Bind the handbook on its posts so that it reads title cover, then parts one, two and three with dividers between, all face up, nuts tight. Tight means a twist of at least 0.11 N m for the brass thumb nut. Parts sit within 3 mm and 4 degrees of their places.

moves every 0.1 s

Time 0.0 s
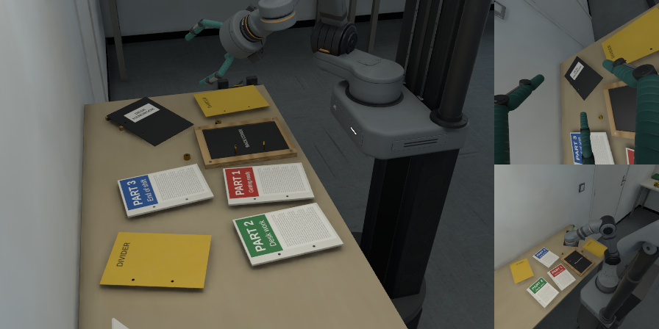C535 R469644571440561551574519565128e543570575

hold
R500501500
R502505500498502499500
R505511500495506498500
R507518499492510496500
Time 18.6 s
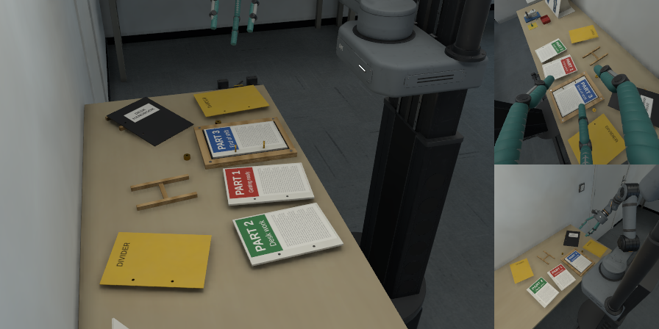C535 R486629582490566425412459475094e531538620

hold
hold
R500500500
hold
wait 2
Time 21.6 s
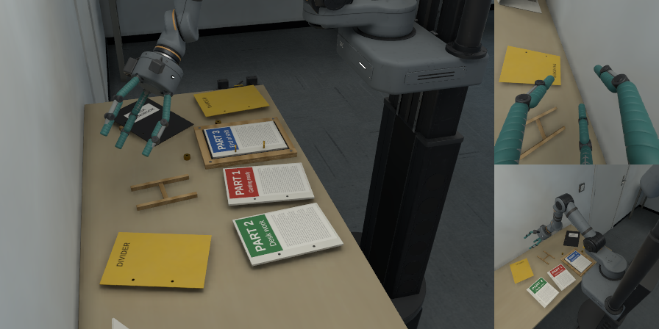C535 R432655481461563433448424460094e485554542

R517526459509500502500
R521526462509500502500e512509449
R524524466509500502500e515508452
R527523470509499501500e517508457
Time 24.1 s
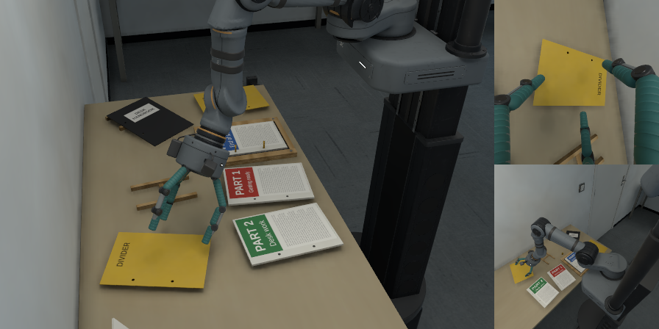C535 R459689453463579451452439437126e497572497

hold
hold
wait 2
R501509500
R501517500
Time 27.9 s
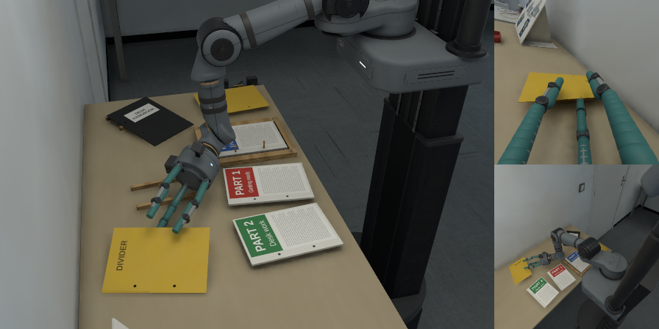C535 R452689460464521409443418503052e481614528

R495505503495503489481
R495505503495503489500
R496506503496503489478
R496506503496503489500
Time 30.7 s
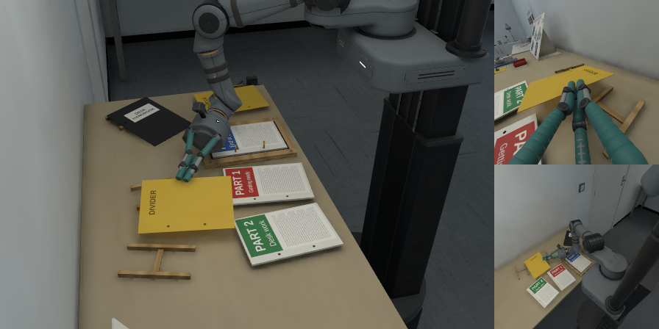C535 R461687500471519406418445515005e476614571

R517500550499497500500
R516499549499497499500
R516499549499496499500
R516500550499496500500
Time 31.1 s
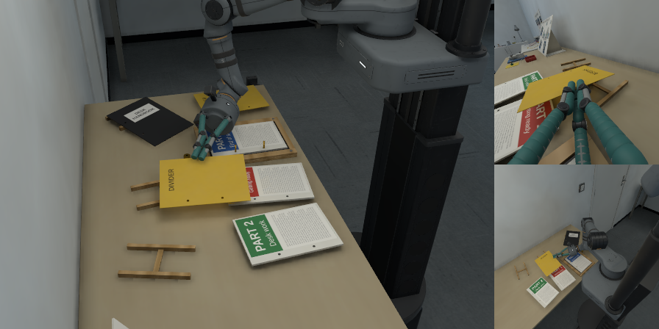C535 R468686521475518405417446512005e481614595

R516500550499496500500
R516499550499497500500
R517499549499497500500
R517500549499497500500
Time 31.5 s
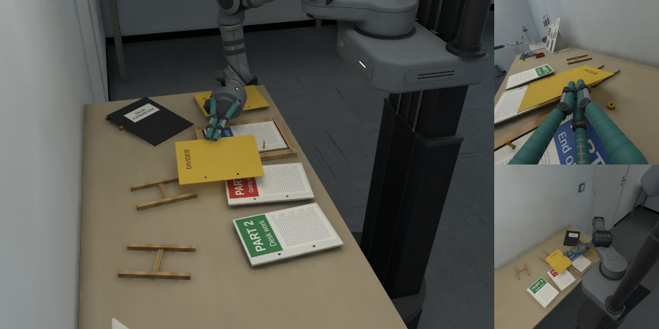C535 R475686543479516403416446509005e490615615

R516500549499496500500
R516500549499496500500
R516499549499497500500
R517499547499498500500
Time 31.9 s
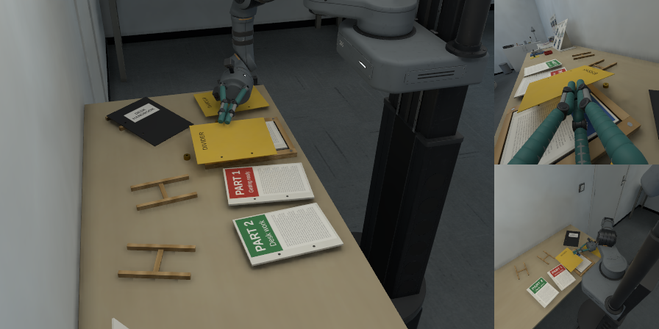C535 R482686564484515402416446505005e500616630

R516499543
R513499536
R511500528
R506500514
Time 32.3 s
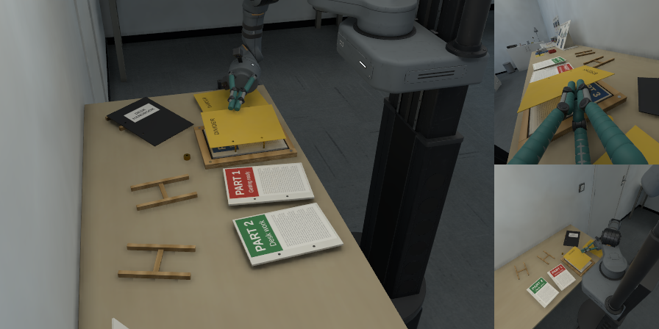C535 R488686581485515402416446505005e509618640

R502500504
hold
hold
hold
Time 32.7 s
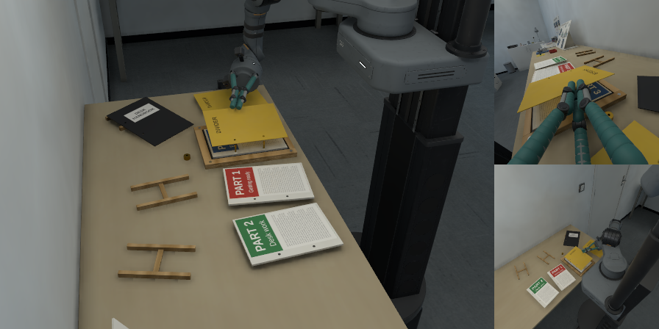C535 R488686582485514402416446505005e510618640

R500504499500499500500
R500508498
R500508498
R500506500
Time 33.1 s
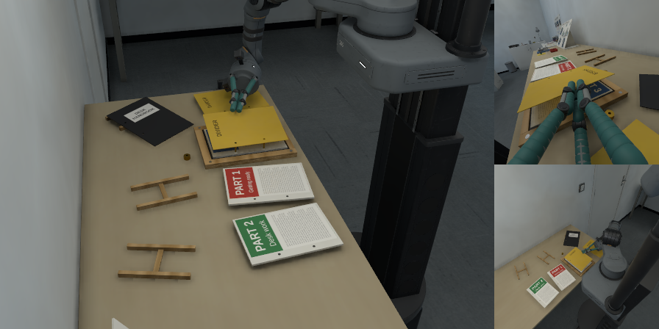C535 R489688581486514402416446504005e510621639

R500504501
R500502501
R499501500
R498501499501500500500
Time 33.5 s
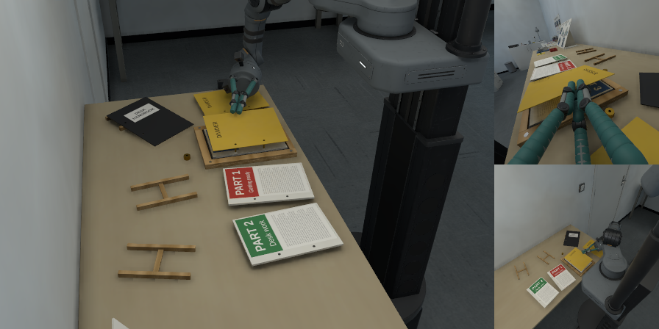C535 R488689581486514402416446504005e510623639

R500501498
R502501499
R502501500
R501501501
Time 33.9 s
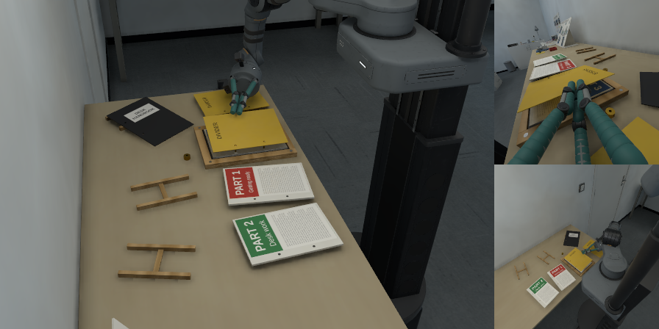C535 R489690581486515402416446504005e510622639

R500503501
R499504500
hold
hold
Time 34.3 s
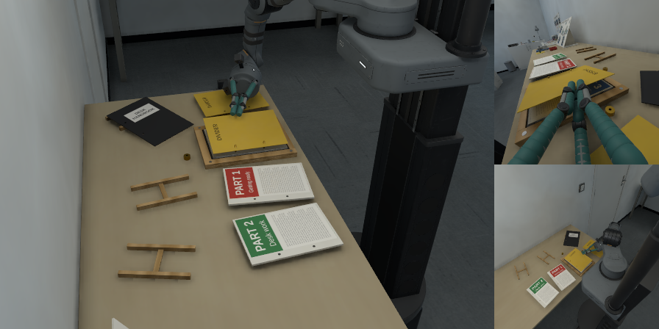C535 R489691581486515402416446504005e511624638

hold
R500504500
R500507500500500500513
hold
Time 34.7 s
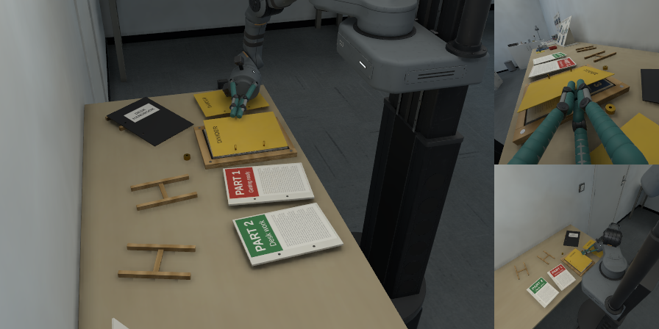C535 R489693581486515402416446503009e511626638

R500499501500500500524
R500496501504500499500
R500495501508500499523
R499494502510500499500
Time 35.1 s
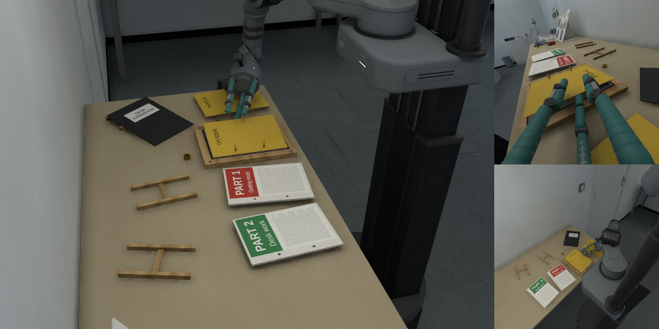C535 R488691581486523404415447500042e509619639

R498494505511500498518
R497494507512500498500
R496493507513499498521
R496488506514499498500
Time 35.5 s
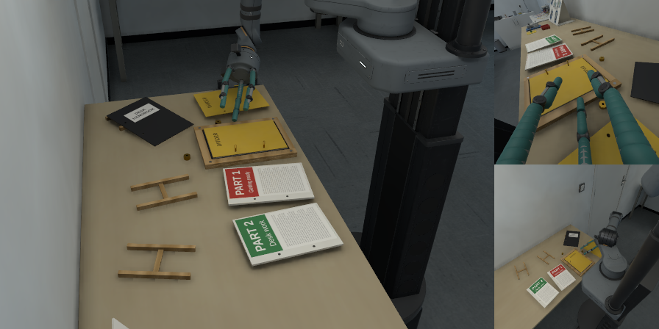C535 R487688584487541410414450490066e506603640

R495482505515500498519
R496477502514500498500
R497474498513499497523
R498476493512499497500
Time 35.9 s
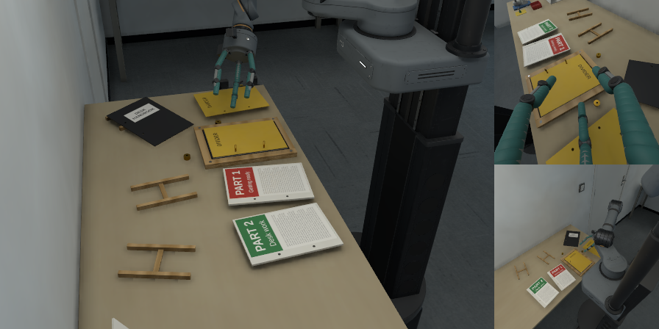C535 R485678585488561421412457480091e503578633

R499480490510499498500
R500488493505499499500
R500496498
hold
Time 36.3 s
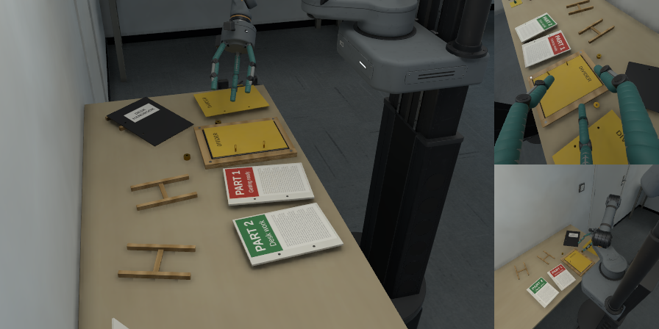C535 R485674582489567426412459476094e503567625

hold
R500500500500500500500 B500499500
B500493500
B500481500
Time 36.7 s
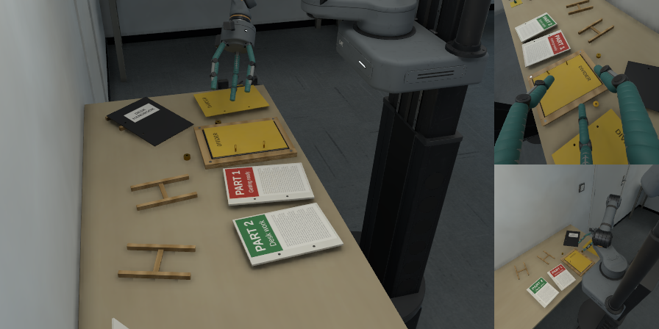C535 R485673584489567426412459476094e502567626

B500468500
B500456500
B500447500
B500442501
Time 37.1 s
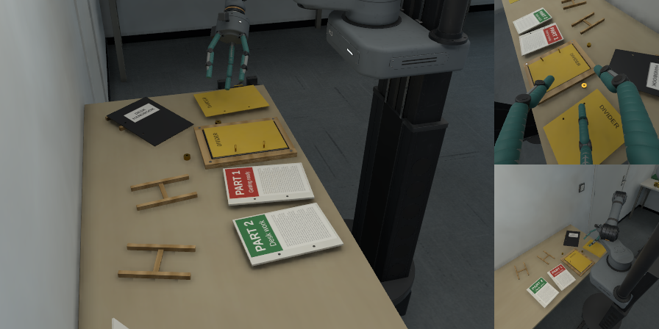C535 R480674604489566426412459476094e498567644

R500500500 B500439501
B500439500
B500443500
B500450500
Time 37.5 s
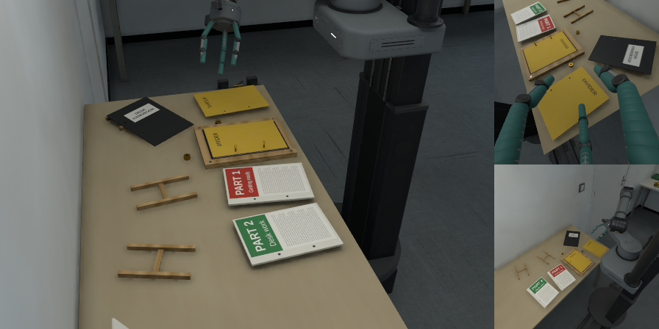C535 R473674630490566426412459476094e492567670

B500458500
B500470500
B500483500
hold
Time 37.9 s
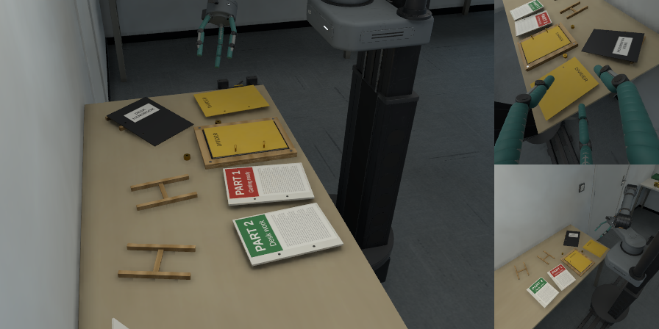C535 R470674641490566426412459476094e488567683

hold
hold
hold
hold
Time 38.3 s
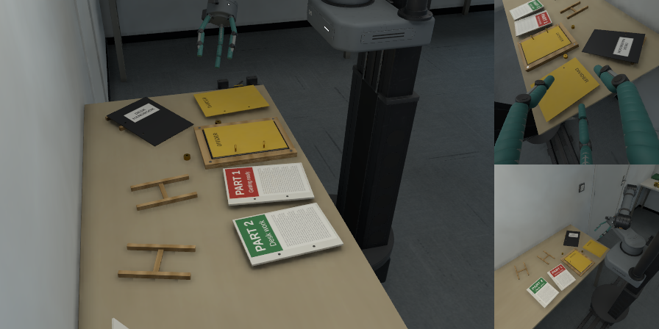C535 R471674640490566426412459476094e488567683

hold
hold
hold
R499500499
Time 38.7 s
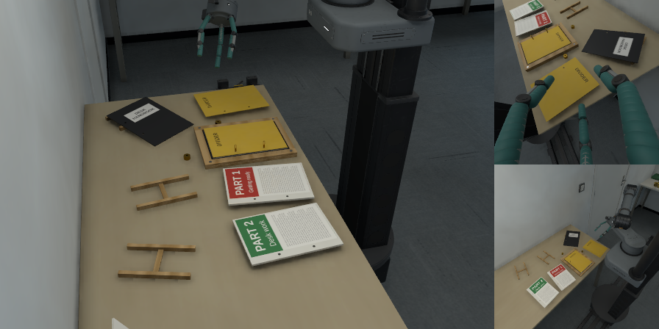C535 R471674640490566426412459476094e488567683

R495501495501499501500
R490501489501498502500
R484502481502497503500
R479503474503496504500
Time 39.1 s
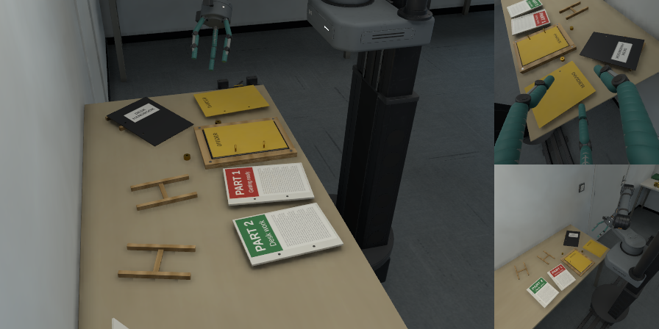C535 R465674634490568427414457472094e485567678

R475503466503496505500
R472503458503495506500
R471503450504493507500
R472503443505492508500
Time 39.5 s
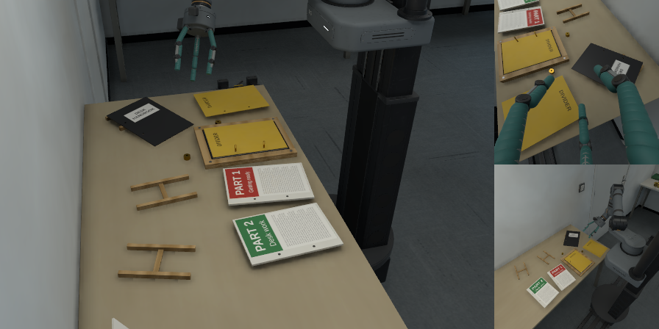C535 R453676614491571430422451461094e475567661

R474504435505492509500
R478504427505492509500
R484504420506491509500e488495424
R491504415506490510500e493495421
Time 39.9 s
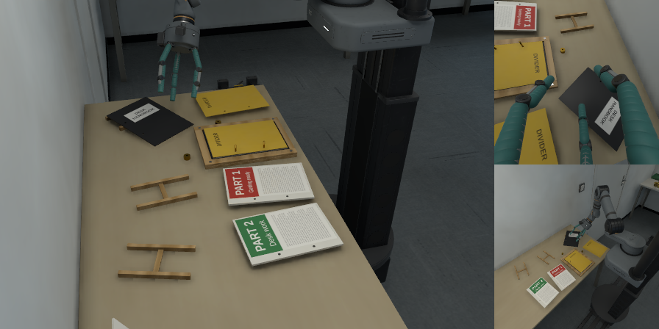C535 R445678581491575434435446447094e467565630

R500503411506490510500e503495416
R510503409506490509500e510495414
R520503408506489509500
R528503412506490509500
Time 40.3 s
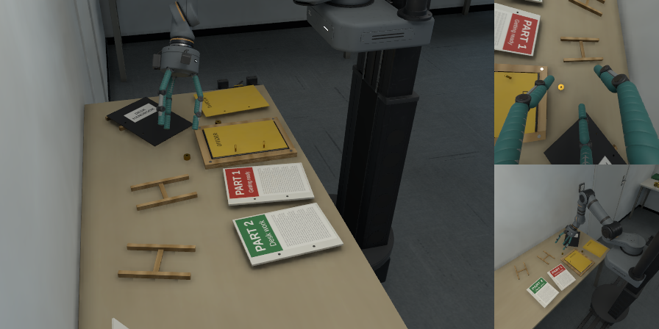C535 R450679541492579440453444432094e471564593

R535502417506492508500
R544501421506492508500
R551501427505492507500
R557501434505492506500e550495437
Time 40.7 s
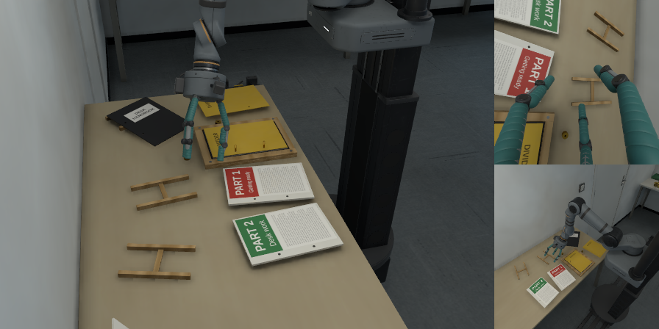C535 R471680507491583445468446423094e490562560

R559500442505493505500
R557499451505495504500
R556499458504496504500
R555498465503497503500
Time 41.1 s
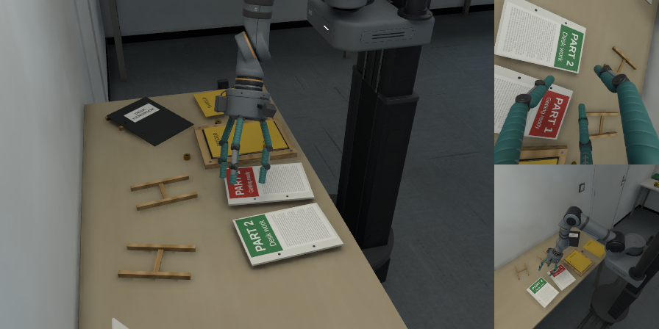C535 R496680487490586450477450417094e513560539

R551498473502498502500
R547498479502498501500
R542499483502498501500
R537499487502498501500
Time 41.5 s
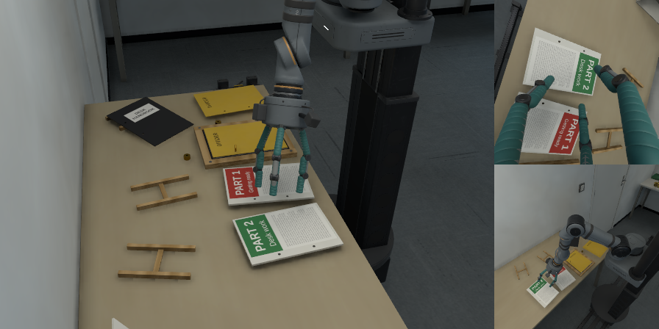C535 R516679478490588453480452415094e533559530

R529499491502498500500
R520499494
R511500497
hold
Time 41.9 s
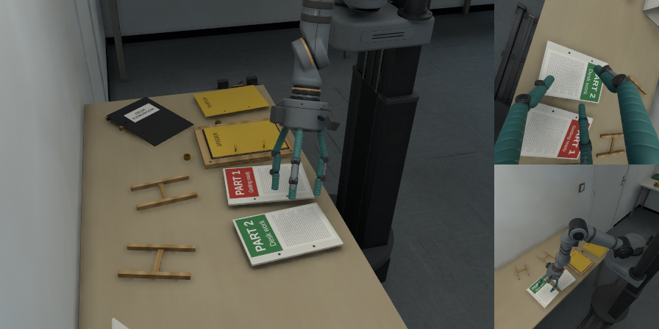C535 R524679475490588454482453414094e541558528

hold
hold
R500507500500500500511
R501513500500500500521e495509493
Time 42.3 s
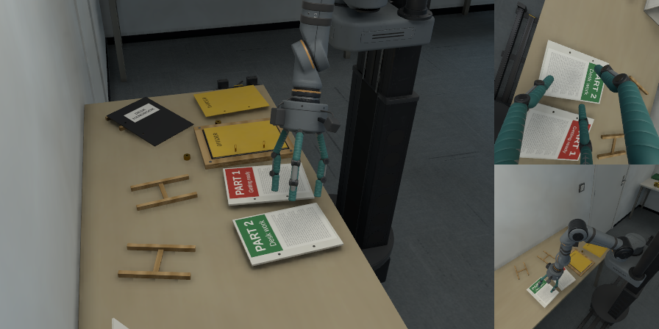C535 R524681476491588454481453414098e541559527

R501516500e496513493
R499516500500500500524e497512495
R501515500e498513495
R500513500
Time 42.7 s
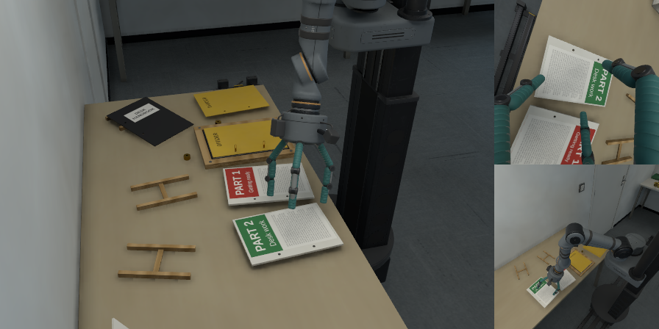C535 R524688475491588454482453414126e539565525

R500508500
hold
hold
hold
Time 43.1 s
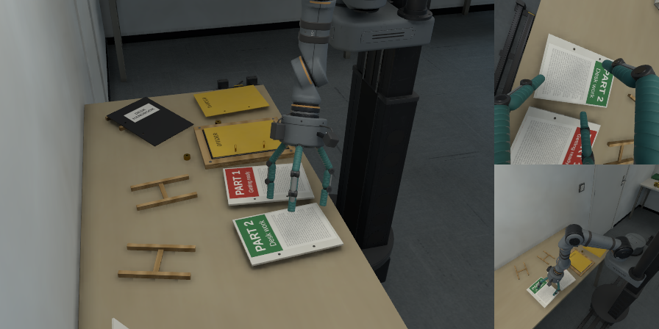C535 R524689476490588454482453414126e539567524

hold
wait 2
R501509501
R501517501
R501516501
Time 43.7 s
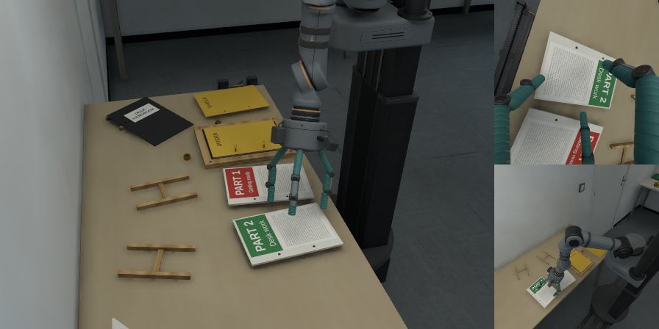C535 R525693476491588454482453414126e539570523

R500512501499501501500
R500508501497501501500
R500506501497501500500
R499505501
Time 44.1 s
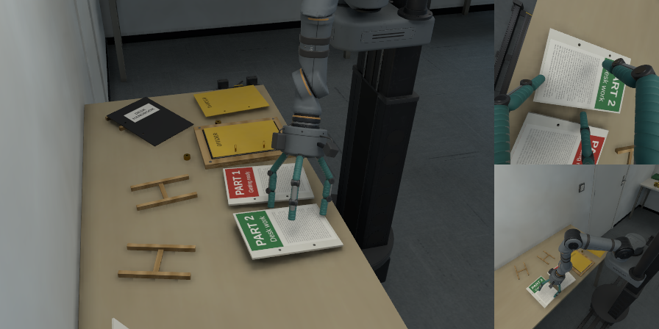C535 R525697476490587451481450415126e538575523

hold
hold
hold
R500501500
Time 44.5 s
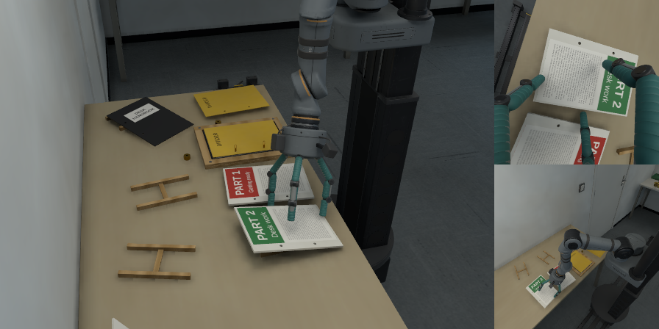C535 R525697476490587451480450416126e538575523

hold
hold
R501500499494496502500
R502498498488492503500
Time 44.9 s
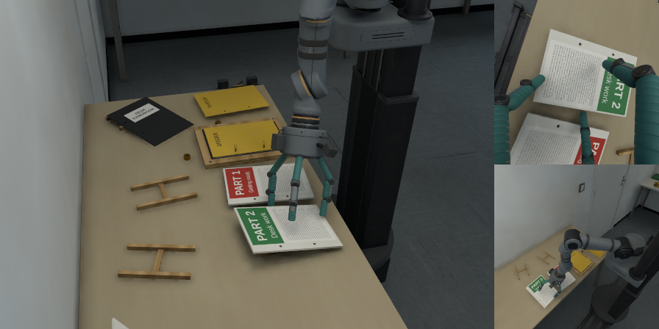C535 R525697476490585448482447417126e537576523

R503498499486492504500
R502498499485492503500
R503498500485492503500
R502498501485493502500
